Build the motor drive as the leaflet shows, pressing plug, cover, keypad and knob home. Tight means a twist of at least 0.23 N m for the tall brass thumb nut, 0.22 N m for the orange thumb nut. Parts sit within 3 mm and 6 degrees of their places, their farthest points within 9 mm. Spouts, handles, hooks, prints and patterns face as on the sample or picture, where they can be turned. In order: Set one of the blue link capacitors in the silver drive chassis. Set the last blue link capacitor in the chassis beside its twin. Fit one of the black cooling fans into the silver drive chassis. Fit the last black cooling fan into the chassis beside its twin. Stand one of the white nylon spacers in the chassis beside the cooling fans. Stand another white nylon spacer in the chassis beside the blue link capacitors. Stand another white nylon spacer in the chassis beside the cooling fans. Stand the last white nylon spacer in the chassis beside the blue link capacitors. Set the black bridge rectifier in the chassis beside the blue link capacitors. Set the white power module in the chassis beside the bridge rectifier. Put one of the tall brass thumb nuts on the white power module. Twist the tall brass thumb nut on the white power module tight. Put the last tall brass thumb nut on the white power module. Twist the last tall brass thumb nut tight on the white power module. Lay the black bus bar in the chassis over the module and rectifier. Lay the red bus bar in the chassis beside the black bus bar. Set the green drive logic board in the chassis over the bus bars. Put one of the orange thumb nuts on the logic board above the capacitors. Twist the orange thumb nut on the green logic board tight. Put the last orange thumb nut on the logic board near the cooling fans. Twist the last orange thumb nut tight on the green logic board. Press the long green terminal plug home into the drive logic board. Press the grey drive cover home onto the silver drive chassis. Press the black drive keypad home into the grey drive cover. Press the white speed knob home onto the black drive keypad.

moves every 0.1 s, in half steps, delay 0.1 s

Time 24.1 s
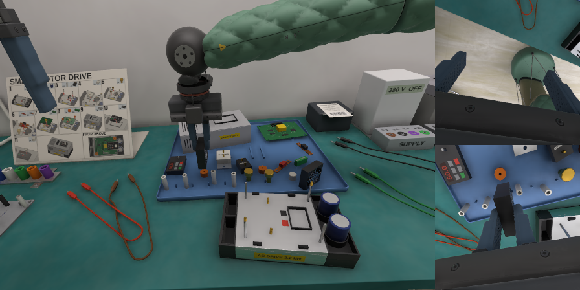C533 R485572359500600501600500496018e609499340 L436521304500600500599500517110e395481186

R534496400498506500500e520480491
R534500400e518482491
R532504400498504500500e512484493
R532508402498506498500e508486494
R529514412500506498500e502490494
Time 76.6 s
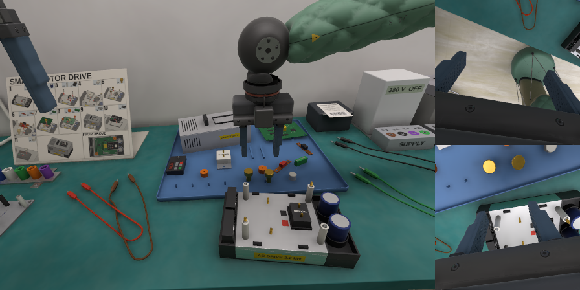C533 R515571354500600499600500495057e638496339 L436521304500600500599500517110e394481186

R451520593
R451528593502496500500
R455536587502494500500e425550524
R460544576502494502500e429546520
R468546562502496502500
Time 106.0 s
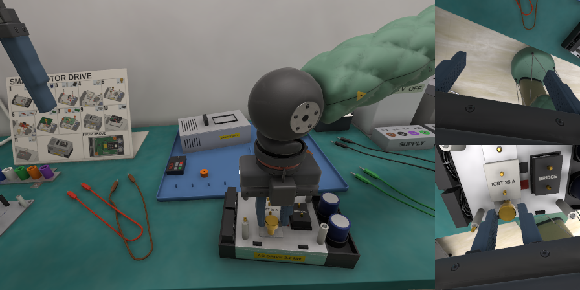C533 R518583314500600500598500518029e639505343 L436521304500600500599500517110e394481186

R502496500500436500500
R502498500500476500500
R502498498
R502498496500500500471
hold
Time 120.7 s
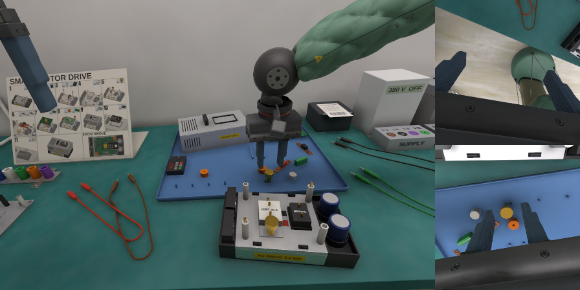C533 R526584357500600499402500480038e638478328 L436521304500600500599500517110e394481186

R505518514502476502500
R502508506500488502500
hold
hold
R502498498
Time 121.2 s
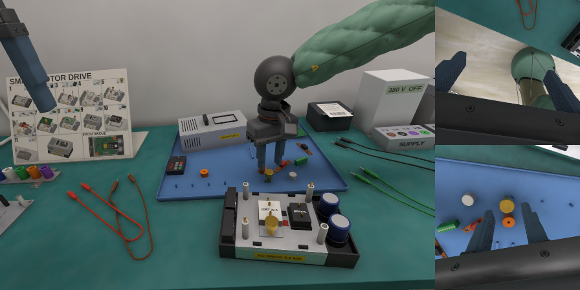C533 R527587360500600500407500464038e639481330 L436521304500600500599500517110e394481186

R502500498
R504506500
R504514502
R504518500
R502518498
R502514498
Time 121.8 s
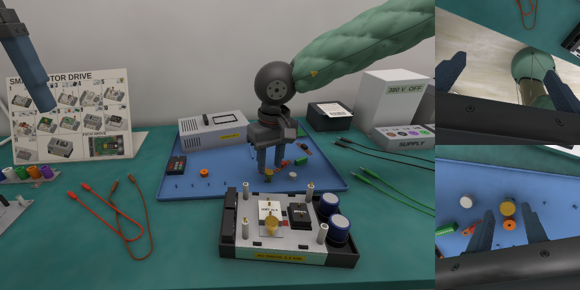C533 R527591360500600500406500465038e639483331 L436521304500600500599500517110e394481186

R502510500
R502506500
R502502498
hold
R504498498500500500462
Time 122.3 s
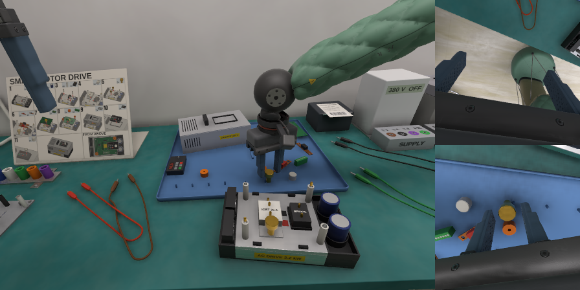C533 R527594360500600500406500465038e638484332 L436521304500600500599500517110e394481186

hold
hold
hold
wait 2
R502478498502496500500
R502458496502486500500
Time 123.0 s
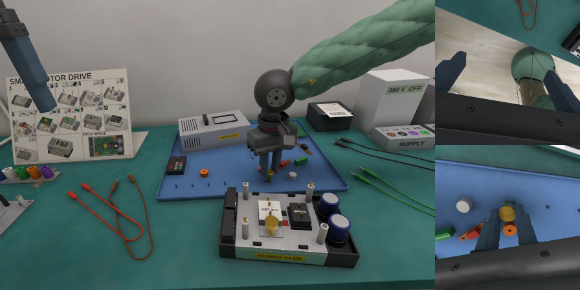C533 R527594360500600500406500465022e638484332 L436521304500600500599500517110e394481186

R499452488500464500500e506502502
R497458484500442500500e508514508
R499466482500428500500e511524513
R499472480500424500500e511530517
R497476478500420500500e509532520
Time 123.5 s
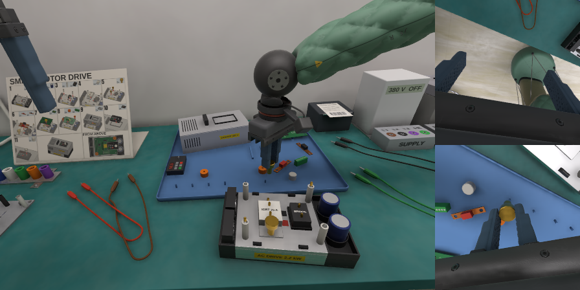C533 R526584357500600500428501430022e643484331 L436521304500600500599500517110e394481186

R497480478500420500500e505534520
R497482478500420500500e505534520
R499484480500422500500e503534520
R499486480498418500500e501534520
R497488480498420500500e499532518
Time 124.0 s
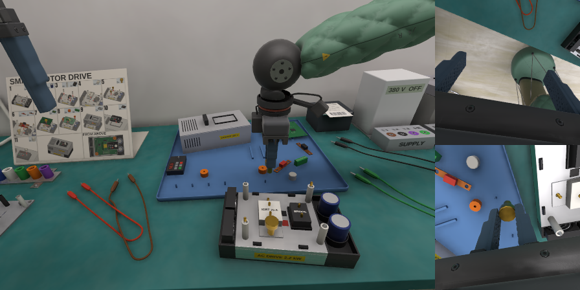C533 R525579352500600501497501400022e647491335 L436521304500600500599500517110e394481186

R497488478500420500500e499534518
R499488478500420500500e499534518
R499490478500420500500e497532518
R497490480500418500500e495530516
R497492480500420500500e495532516
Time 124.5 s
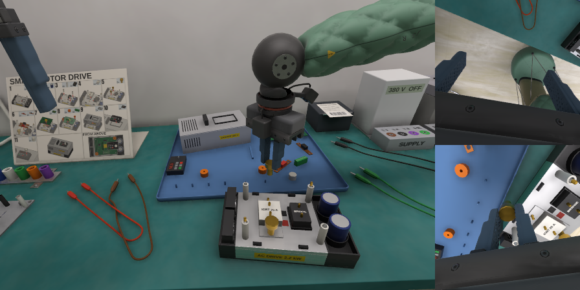C533 R524576347500600500567500426022e648498339 L436521304500600500599500517110e394481186

R499492478500420500500e495534516
R499492478500420500500e495534516
R497494480500420500500e493532516
R497494480500420500500e491530515
R497496478500420500500e491532515
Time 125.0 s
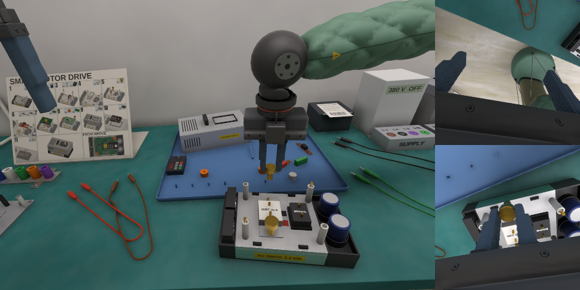C533 R523575341500600500600500501022e648507343 L436521304500600500599500517110e394481186

R499496478500422500500e491532515
R499498480500420500500e489532515
R499500480500418500500e489532515
R497502480500422500500e487534515
R497502480500428500500e487532513
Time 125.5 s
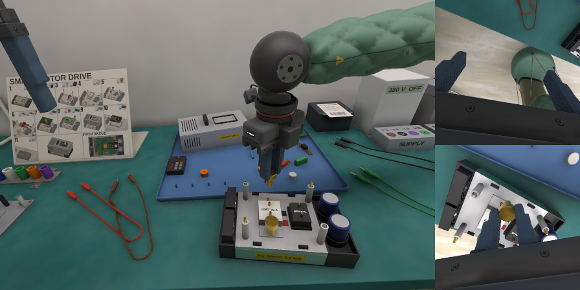C533 R522575336500600500576500565022e647512345 L436521304500600500599500517110e394481186

R499506482500438500500e489528511
R499510486500456500500e491524511
R502510492500472500500e490520509
R502506496500486500500
hold
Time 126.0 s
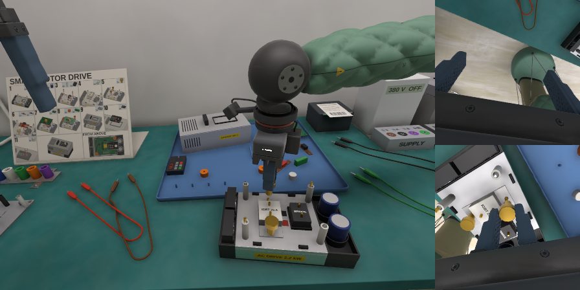C533 R521578332500600500534500594022e646518347 L436521304500600500599500517110e394481186

hold
R500504498
R500510496
R500512496
R502510498
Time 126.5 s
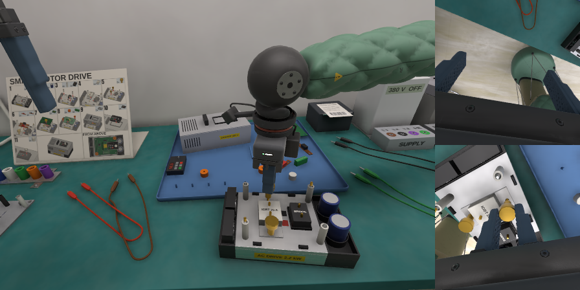C533 R520580332500600500533500594022e645520348 L436521304500600500599500517110e394481186

R502508498
R502508498
R502504498
R502502498
hold
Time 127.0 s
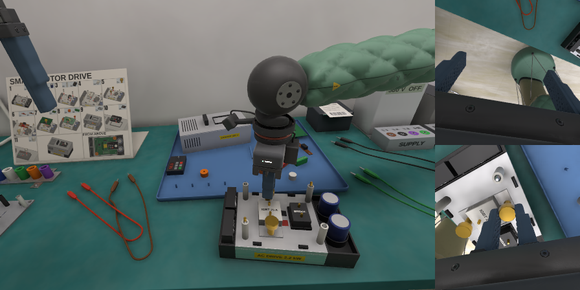C533 R520583332500600500533500594022e645521348 L436521304500600500599500517110e394481186

hold
R502500498500542500500e496492498
R502500498500586502500
R502500498500604500500e494474492
R502500500500602500500
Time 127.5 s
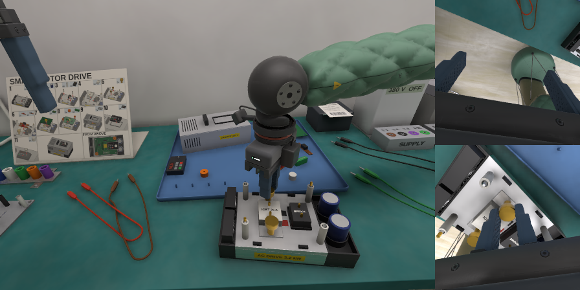C533 R520583332500600500576500565022e645516347 L436521304500600500599500517110e394481186

R502500498500602500500e494472492
R502500498500606500500
R502500498500604500500e491470490
R502500498500604500500e491462486
R502500498500602500500
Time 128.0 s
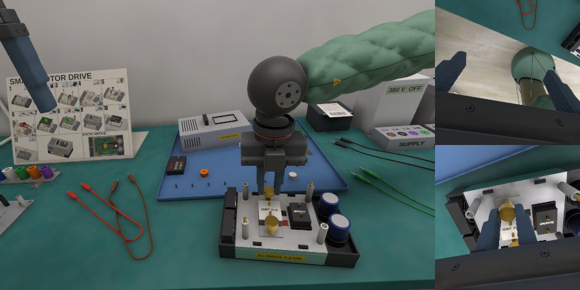C533 R520583332500600500596500473022e644506343 L436521304500600500599500517110e394481186

R502500498500602500500
R502500498500602500500e487464487
R504500498500602500500
R502500498500604500500e483460481
R502500498500604500500
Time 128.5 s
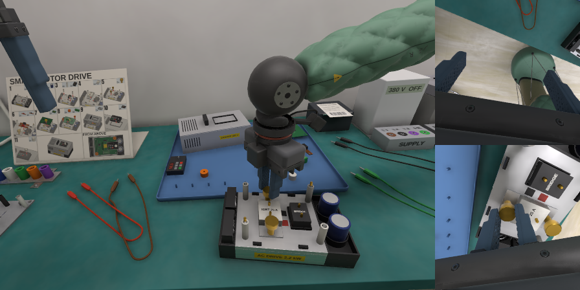C533 R520583332500600500531500405022e642494338 L436521304500600500599500517110e394481186

R502500496500604500500e479458479
R502500496500602500500
R502500496500604500500e475454475
R502500496500602500500
R502500496500604500500e468454472
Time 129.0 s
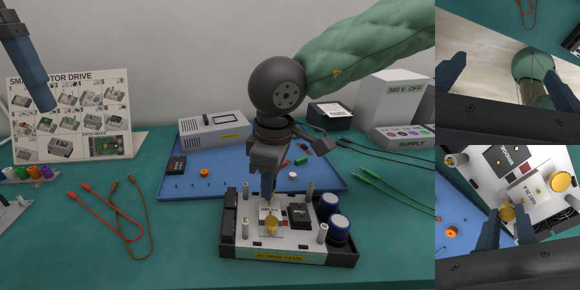C533 R521583332500600500438500422022e638481330 L436521304500600500599500517110e394481186

R502500496500604500500
R500500496500602500500e462452466
R500500496498604500500
R500500496498602500500e456450458
R500500496500602500500
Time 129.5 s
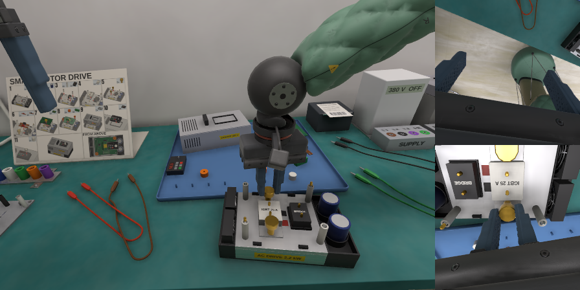C533 R521583332500600500400500510022e630465318 L436521304500600500599500517110e394481186

R500500496500602500500
R500500496500602500500
R500500496500602500500
R500500496500598500500
R500500496500560500500
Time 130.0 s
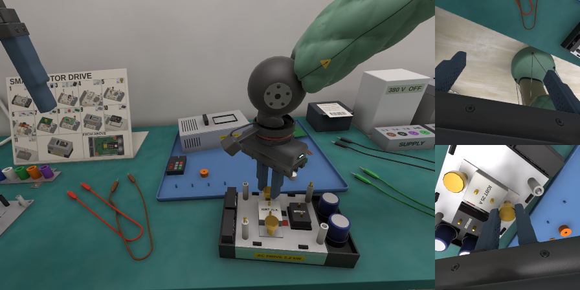C533 R521583332500600500443500582022e620454306 L436521304500600500599500517110e394481186

R500500496500522500500
hold
hold
R498500496500498500510
R498500496500498500507
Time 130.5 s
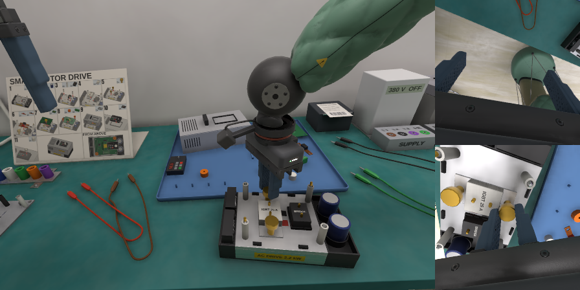C533 R521583332500600500460500591022e616450300 L436521304500600500599500517110e395481186

hold
hold
R504496498500492502500
R506496498500454502500
R504496498500416500500
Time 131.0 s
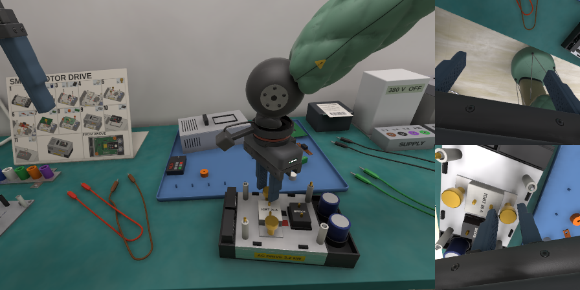C533 R520583332500600500446500584029e619452303 L436521304500600500599500517110e395481186

R502498500500398500500
R502498500500394500500
R502498498500394500500
R502498498500396500500e531562558
R502498498500394500500
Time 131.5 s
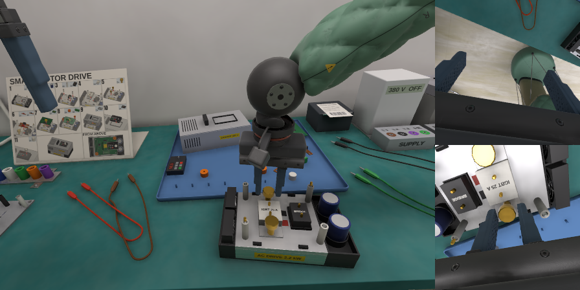C533 R520583332500600500400500501029e631467320 L436521304500600500599500517110e395481186

R502496498500394502500
R504498498500396502500e523564547
R504498498500396500500
R502498498500392500500
R502498500500396500500e512558537
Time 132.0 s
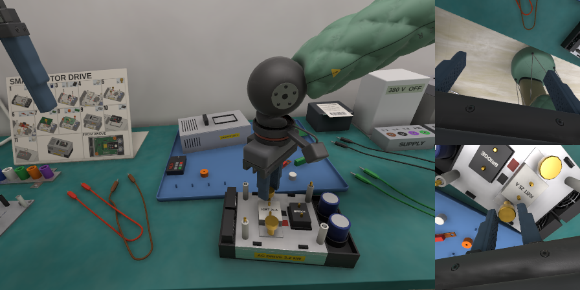C533 R520583332500600500446500416029e639484332 L436521304500600500599500517110e395481186

R502498498500396500500
R502498498500394502500e508554532
R502498498500396502500
R502498498500396500500
R502498498500396500500e501552526
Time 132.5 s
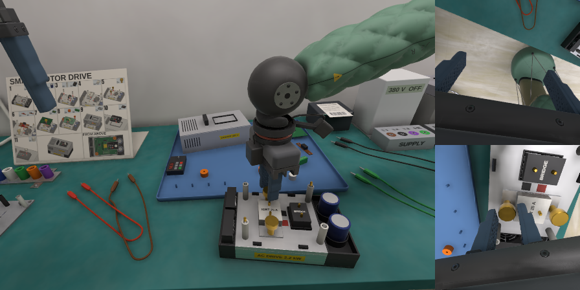C533 R520583332500600500542500409029e643497339 L436521304500600500599500517110e394481186

R502498498500394500500
R502498498502394500500e501548522
R502498498500394500500
R502496500500394500500e497544518
R504498500500396500500
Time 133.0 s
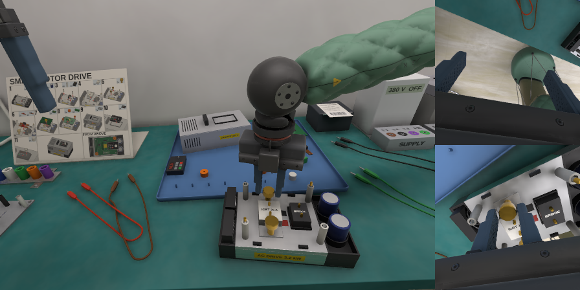C533 R520583332500600500597500478029e644507343 L436521304500600500599500517110e394481186

R502498498500396500500e497542516
R502498498500394500500
R502498498500392500500e495540514
R502498498500400500500
R502498498500438500500
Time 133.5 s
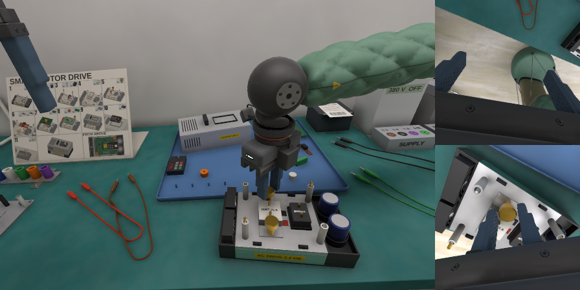C533 R520583332500600500565500576029e645518347 L436521304500600500599500517110e394481186

hold
hold
R502496498500500500471
hold
hold
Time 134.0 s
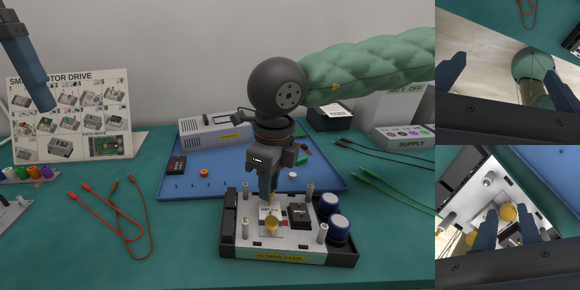C533 R520583332500600500558500581022e645520348 L436521304500600500599500517110e394481186

hold
R502498498500508502500
R502498498500546500500e496488498
R502498498500586500500
R502498498500604500500e496472492
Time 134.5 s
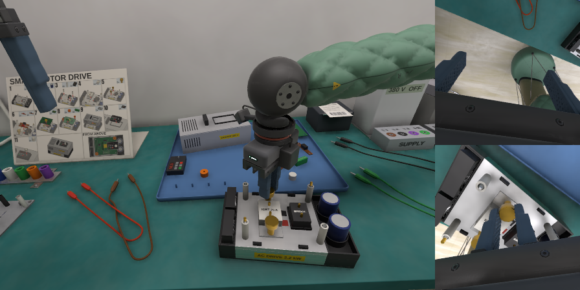C533 R520583332500600500576500565021e645518347 L436521304500600500599500517110e394481186

R502498498500606500500
R502498498500606500500e489466489
R502498498500606500500
R502498498500606500500e489466489
R502498498500606500500
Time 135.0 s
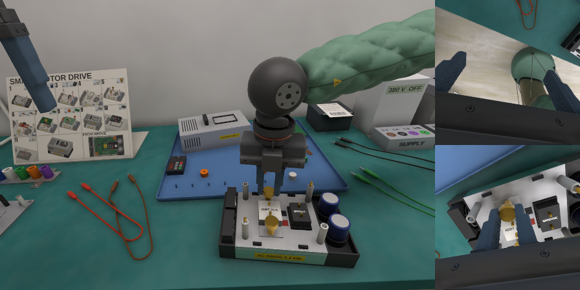C533 R520583332500600500592500461022e644506343 L436521304500600500599500517110e394481186

R502498498500608500500e485462485
R502498498500604500500
R502498498500606500500e485462483
R502498498500608500500
R502498496500608500500e479458479
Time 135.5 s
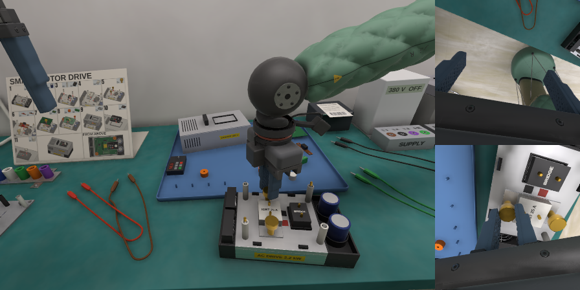C533 R520583332500600500514500401022e642493337 L436521304500600500599500517110e394481186

R502498496500604500500
R502498496500606500500e475456477
R502498496500608500500
R500498496500604500500e470452472
R500498496498606500500
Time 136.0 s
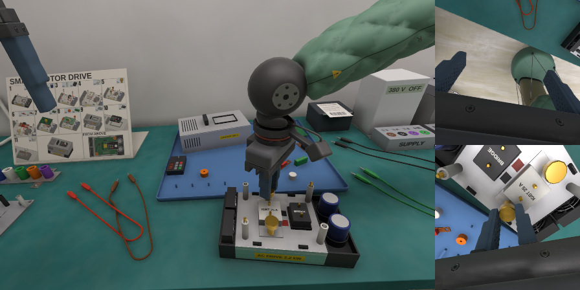C533 R521583332500600500424500435022e637479329 L436521304500600500599500517110e394481186

R500498496498608500500e464450464
R500498496500608500500
R500498496500608500500
R500498496500606500500
R500498496500606500500e449448453
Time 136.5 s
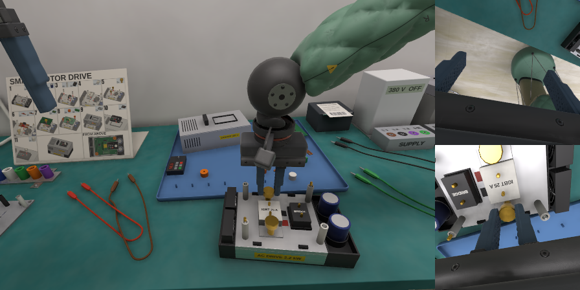C533 R521583332500600500402500521022e631467319 L436521304500600500599500517110e394481186

R500498496500606500500
R500500496500608500500
R500500496500608500500
R500500496500604500500
R500500496500598500500
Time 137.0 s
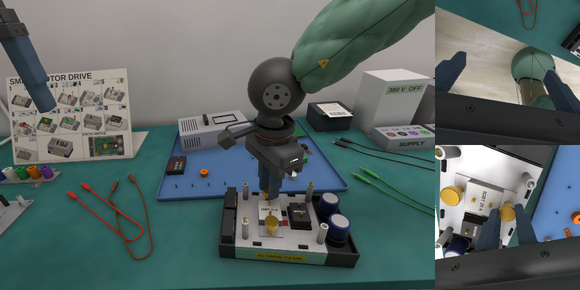C533 R521583332500600500467500594022e618451303 L436521304500600500599500517110e394481186

R500500496500560500500
R500500496500520500500
hold
R500500496500500500500
hold
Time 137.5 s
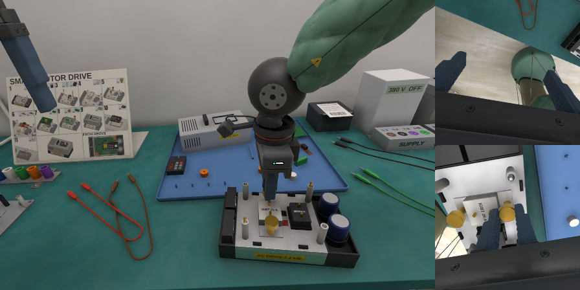C533 R521583332500600500504500600022e610446294 L436521304500600500599500517110e395481186

R500500496500498500510
R500500496500498500507
hold
hold
R502496498500492500500
